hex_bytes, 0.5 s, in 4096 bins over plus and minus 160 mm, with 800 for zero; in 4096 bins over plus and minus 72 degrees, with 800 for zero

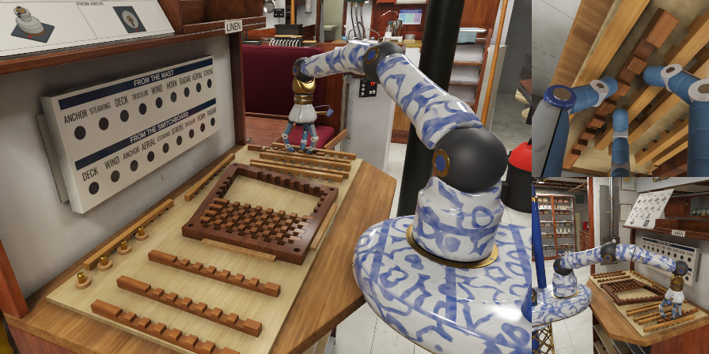R 109 447 1159, -2 100 -7, -36 -7 -93, 37, tips 0 -12 146, 29 17 146, -29 17 146. Base. Camera 487, -1 43 90, 100 2 0

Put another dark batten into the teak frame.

80480985C807801800BFE8008338038067FF80C7FF7F480C800800800
